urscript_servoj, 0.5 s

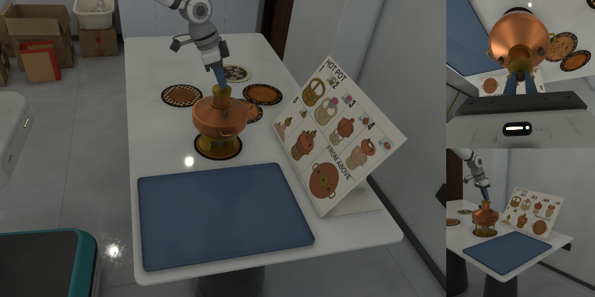R joints -11 37 85 -10 38 23, 736 107 235, 36 -3 -93, 9 100 0, 16. Torso joints 495. Camera 578 -790 771, 14 74 -65, 99 -14 6
servoj([-0.1898, 0.6540, 1.4815, -0.1686, 0.6545, 0.3958])
rq_move(217)
set_torso([0.495])

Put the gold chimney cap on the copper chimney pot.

servoj([-0.1916, 0.6574, 1.4789, -0.1789, 0.6586, 0.4027])
rq_move(180)
